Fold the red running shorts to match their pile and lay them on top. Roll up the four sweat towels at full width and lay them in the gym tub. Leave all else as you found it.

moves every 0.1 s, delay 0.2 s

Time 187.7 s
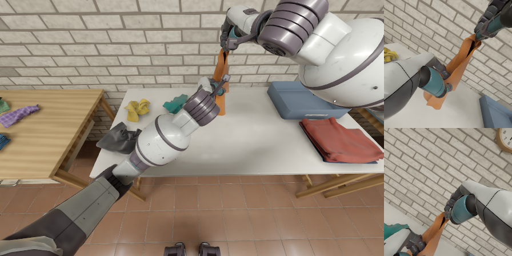C552 R528551384488582556483443580000t522553651i529570653m507567652e643564300 L529593378570550551559500420000t523450651i531431653m506438653e424635288 E500552

Li498517493
hold
Lt502474488
R502500499499499500500 L497499499500501501500
R504501498499497500500 L494499498499503502500
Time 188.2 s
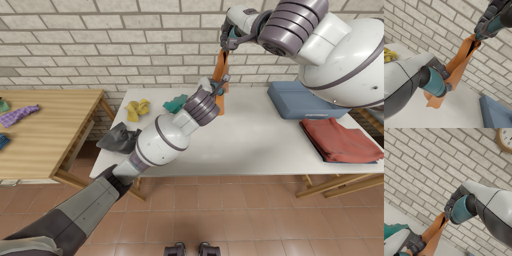C552 R528551384488582556483443580000t522553651i529570653m507567652e643564300 L529593378570550551559500420000t523449651i530430653m506438654e424635288 E500552

R507502497498495499500 L491497497498505504500
R509503496497493499500 L488497496498507506500
R511503496497491499500e518490479 L485495495497508507500e474484509
R513505495496490499500 L483495495497509507500e471482511
R513505494496489499500 L482493495497510508500e472480511
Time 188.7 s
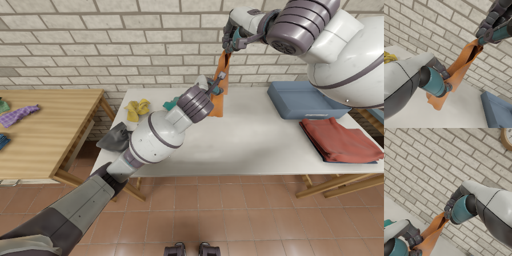C552 R530551382485584553477445580000t522553651i529570653m507567652e647562296 L526592377570555546554501416000t523449651i530430653m506438654e419633290 E500552

R513507494496489499500 L483495495496511509500
R513505495496489499500 L486491496496511509500
R513507495495488498500 L489493496496510508500
R513507494496488498500 L491493496496510508500
R513507494496489499500 L493493496496510509500
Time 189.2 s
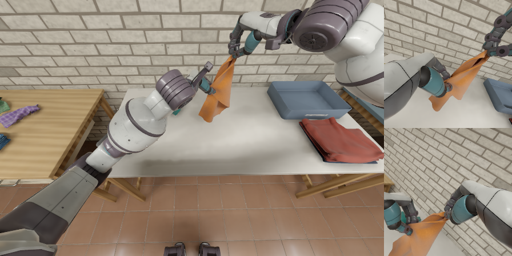C552 R537555379479588543460452578000t522553651i529570653m507567652e656557284 L517589373568568529537502407000t523449651i530430653m506438654e405623295 E500552

R512508494496490498500 L496493496497510509500
R512508495495490497500 L499492496499510509500
R511509495495490497500 L499492497500510509500
R511510495496491496500 L499492497500510510500
R510511494496491496500 L500492497499510510500
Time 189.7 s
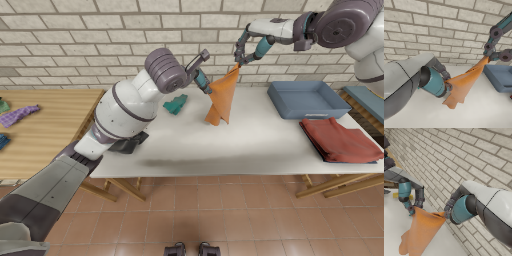C552 R543559376475592532442460571000t522553651i529570653m507567652e661554276 L514586370560579513520502402000t523449651i530430653m506438654e399612302 E500552

R510511494496491496500 L500491497500510509500
R511512494496491496500 L500491497500510509500
R510513494496491496500 L500491497500510509500e498477515
R510514494496491496500 L502490497500510509500e500477515
R509514494495491496500 L502490497500510509500
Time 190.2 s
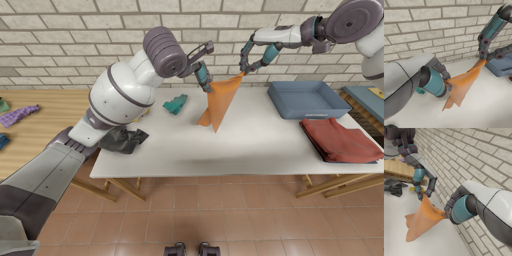C552 R549565372478595521428469562000t522553651i529570653m507567652e663553273 L513582368546589503501503400000t523449651i530430653m506438654e398602310 E500552

R508513494496492496500 L502490498500509508500
R507512495497493496500 L502492499500508507500
R506510496497494497500 L502494499500507506500
R505507497498495498500 L501494499500505505500m500510495
R503506497498496498500 L500496500500503504500
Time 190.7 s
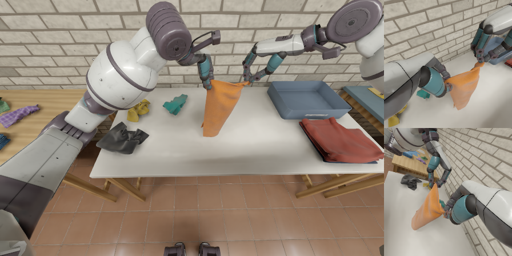C552 R554573369482598512417478552000t522553651i529570653m507567652e663554272 L513577366532595496483502401000t523449651i530430653m506438654e399592317 E500552

R502504498498497498500 L501497500500503503500t502473488m501510495
L501498500i499518493
hold
hold
Lm501510495
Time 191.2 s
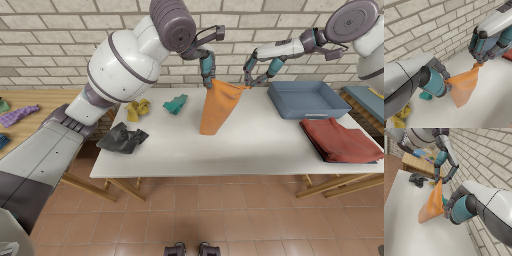C552 R556575367484598508413482547000t522554651i529570653m507567652e662555273 L514575366525597494477500403000t523449652i530430653m506440654e401587320 E500552

Lt502472488
hold
Li500518492
Li500519492
hold
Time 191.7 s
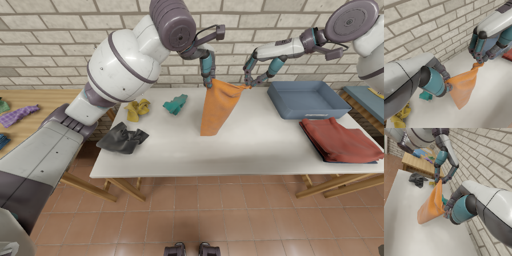C552 R556575367484598508413483547000t522554651i529570653m507567652e662555273 L514575366525597494477500403000t523450652i529431654m506440654e401587320 E500552

Lm501511494
Lt502471487
hold
hold
hold
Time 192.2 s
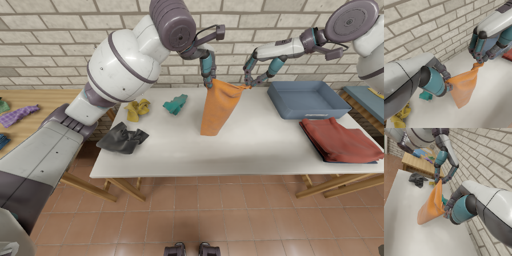C552 R556575367484598508413483547000t522554651i529570653m507567652e662555273 L514575366525597494477500403000t524450652i531431654m507439654e401587320 E500552

hold
hold
hold
hold
hold
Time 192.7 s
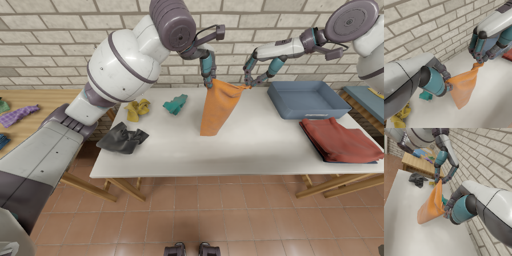C552 R556575367484598508413483547000t522554651i529570653m507567652e662555273 L514575366525597494477500403000t524449652i531431654m507439655e401587320 E500552

hold
hold
hold
hold
hold
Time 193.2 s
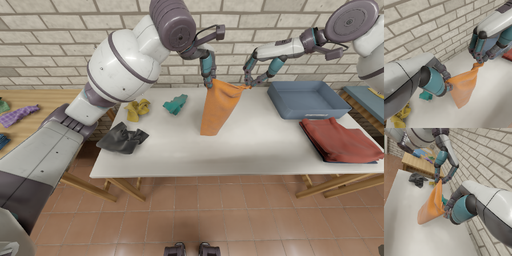C552 R556575367484598508413483547000t522554651i529570653m507567652e662555273 L514575366525597494477500403000t524449652i531431654m507439655e401587320 E500552

hold
R501500501499501501500 L500500501
R501500503497503503500 L500500503
R501501505495505505500 L500500504
R500501506494506507500e500498500 L500500505500501500500
R500501507492507509500 L500500507
R501500509491509510500 L499500508500501500500
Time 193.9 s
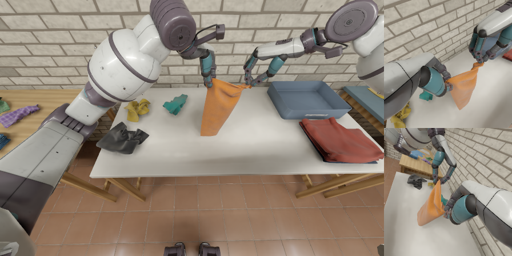C552 R556575369479598503417481552000t522553651i529570653m507567652e662555273 L514575367525597494477500403000t524449652i531431654m507439655e401587320 E500552

R501501510490510511500 L499500509500502500500
R501501510490510511500 L500500509
R501502509490509511500 L500500509
R501501509490509510500 L500500508500501500500
R501501509490510510500 L500500508
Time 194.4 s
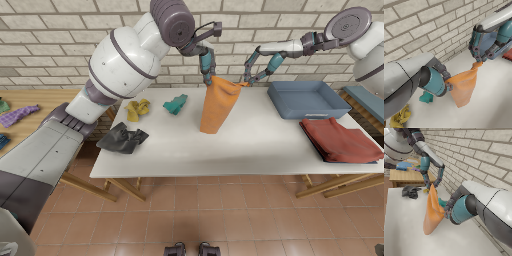C552 R555575373463593492430478568000t522553651i529570653m507567652e662556273 L513575371525597493474500403000t524449652i531431654m507439655e401587320 E500552

R501501509490510511500 L500500508500501499500
R501502509490510511500 L500500508500501499500
R501502509490510511500 L500500508500501500500
R502502509490510511500 L500500509500502500500
R502502508490510511500 L500500509
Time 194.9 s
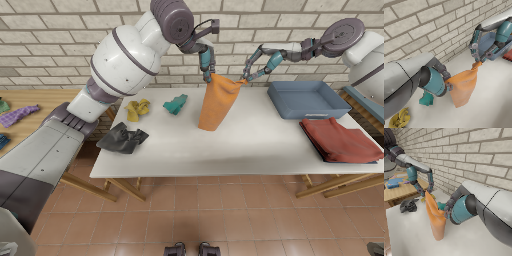C552 R555575378442579483449481584000t522554651i529570653m507567652e662559272 L513575376525596493472500404000t524449652i531431654m507439655e402586321 E500552

R501501508490509510500 L499500509
R501502508490509510500 L499500508501501500500
R501502508490510511500 L499500508
R501502508490510511500 L500500509500501500500
R501502508489509509500 L500500509500501500500
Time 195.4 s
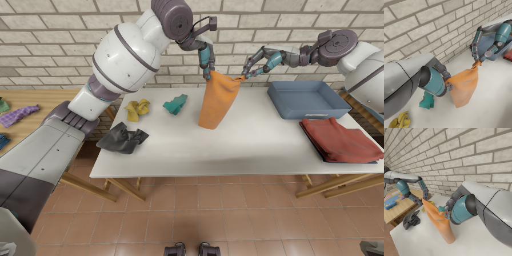C552 R554576382426565480466490593000t521554651i529570653m507567652e662561271 L513575380525597492470500405000t524449652i531431654m507439655e402586321 E500552

R501502509488509508500e500496502 L500500509501501500500
R500501509486507505500 L500500508
R500501509484506502500 L499500508502500499500
R500501510483505502500 L499500509503500499500
R500502509483504502500 L499501509502500499500
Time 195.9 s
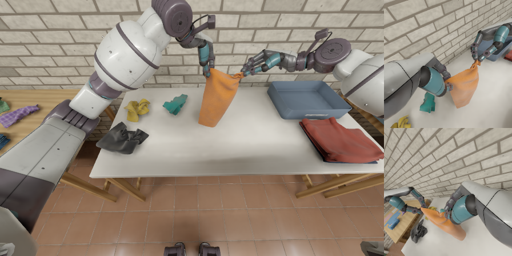C552 R554576386414548480482508598000t521554651i529570653m507567652e662561271 L513575385525597492468501405000t524449652i531431654m507439655e403585322 E500552

R500502509483504501500 L500501508502500499500
R500501509484505501500 L501501508502500499500
R500502509484505501500 L500501508503500499500
R501502509483505502500 L500501508
R500502509483504502500 L499501508502500499500
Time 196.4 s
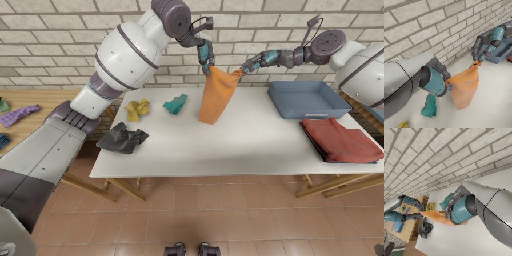C552 R554576391411538474490538592000t521554651i529570653m507567652e659559278 L513576390526596496468505405000t524449652i531431654m507439655e403586321 E500552

R500503510483504501500e492495515 L500502508502500499500
R501503510483504501500e492494515 L500502509503500499500
R500502509483505501500 L500501509
R500503508483505501500 L500502508502500499500
R501502509484504502500 L500501508503500499500
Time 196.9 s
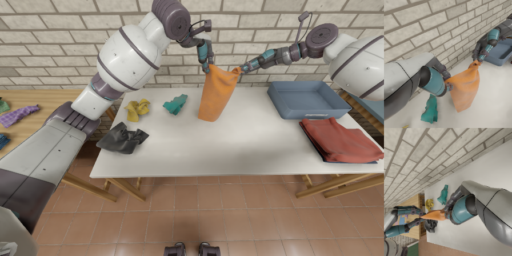C552 R554577396408526471495565576000t520554651i529569653m507567652e654558286 L513576395528596501468510406000t524449652i531431654m507439655e403587321 E500552

R501503509484504502500 L499502508503500499500
R500503509483504501500 L500502509502500499500
R500502509483504501500 L500501509502500499500
R501502508483505502500 L500501508502500499500
R501503507485504502500 L500501507502500499500
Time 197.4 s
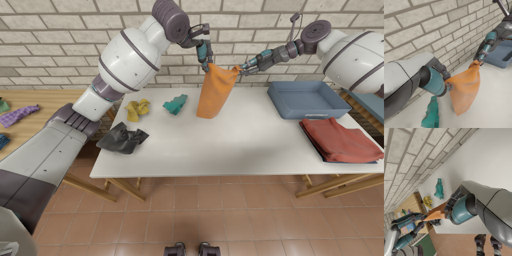C552 R554578401405515473499586552000t520554651i529569653m507567652e649558294 L512577400529596504468514406000t524449652i531430654m507439655e403588321 E500552

R501502506488503501500e493496510 L500501506502500499500
R500501505492502500500 L500501505
R500501503494501500500 L500501503
Rm500493497 L500500501501500500500
R500500501499501500500
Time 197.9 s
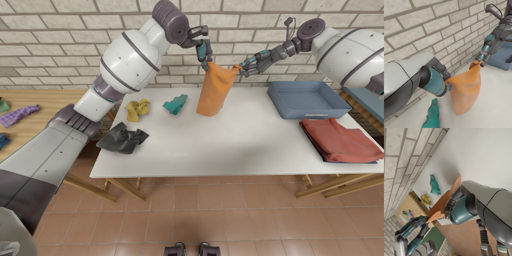C552 R554579405403507477500596529000t520554651i529569653m507567652e645556299 L512578403530595507469517407000t524449652i531430654m507439655e404588320 E500552

hold
R500499499500500500500
hold
hold
hold
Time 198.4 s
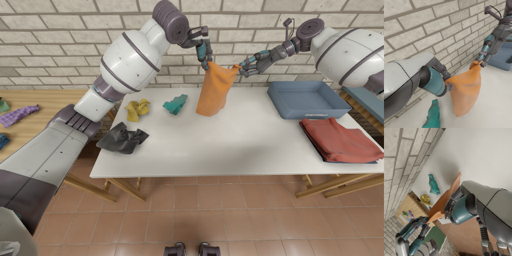C552 R554579405403506477500596526000t520554651i529569653m506567652e645557300 L512578404530595508469518407000t524449652i531430654m507439655e404589320 E500552

R501501503499500500500 L500500503
R502501507 L501501506e500496502
R503502511498500500500 L502501510
R505502514497500500500 L502502514501500499500
R506503517497500500500 L503502517502500499500
